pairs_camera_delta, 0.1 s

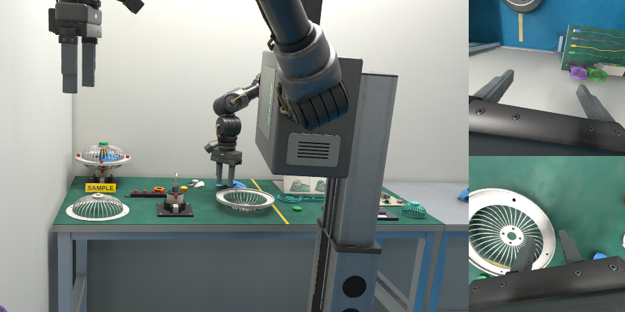R -36 94 1792, -7 97 22, -79 -19 58, 42. L -253 -121 791, -7 97 22, 6 22 -97, 110. Base. Camera 1368, 7 -97 -22

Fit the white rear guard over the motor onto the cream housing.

R: position x=+4 y=+11 z=+8 rotation rx=+0.3 ry=-1.0 rz=+0.1 | L: position x=-1 y=+1 z=+0 | base forward=+0 left=+0 turn_left=+0.0
